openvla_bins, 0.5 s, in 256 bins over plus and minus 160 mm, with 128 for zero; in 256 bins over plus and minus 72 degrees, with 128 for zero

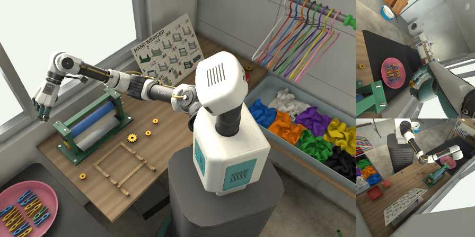R -517 -12 1234, -41 69 60, -7 63 -77, 17, tips 15 32 124, 23 65 125, 6 63 125, -10 43 56, -22 42 50. Base. Camera 1255, 0 -62 -78

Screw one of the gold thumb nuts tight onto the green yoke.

132 136 191 131 106 118 4 127 118 134 129 132 130 128 132 131 128 128 128 128 128 128 128 128 128
